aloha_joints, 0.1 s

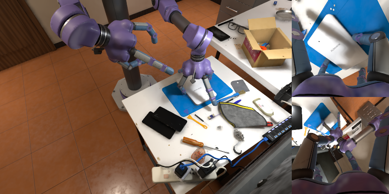R joints 42 -4 74 114 -151 -14, 643 -22 308, -15 74 -65, -15 63 76, 60, tips 0 -40 179, 143 0 161, 0 40 179, -146 0 158. L joints 30 -7 64 27 -107 132, 678 196 20, 10 2 -100, 8 -100 -1, 117, tips 0 63 178, 145 0 159, -1 -74 178, -138 0 164. Camera 1114 -172 689, -58 14 -80, 36 93 -10
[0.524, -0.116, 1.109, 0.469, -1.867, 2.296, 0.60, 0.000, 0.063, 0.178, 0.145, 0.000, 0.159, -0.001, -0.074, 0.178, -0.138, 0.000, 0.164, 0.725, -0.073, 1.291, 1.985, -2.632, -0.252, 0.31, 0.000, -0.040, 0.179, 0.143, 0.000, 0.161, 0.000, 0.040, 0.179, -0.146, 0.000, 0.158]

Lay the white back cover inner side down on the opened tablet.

[0.524, -0.116, 1.110, 0.466, -1.866, 2.296, 0.52, 0.000, 0.055, 0.177, 0.146, 0.000, 0.158, 0.000, -0.065, 0.178, -0.144, 0.000, 0.159, 0.725, -0.073, 1.291, 1.985, -2.632, -0.253, 0.31, 0.000, -0.040, 0.179, 0.146, 0.000, 0.157, 0.000, 0.040, 0.178, -0.146, 0.000, 0.158]
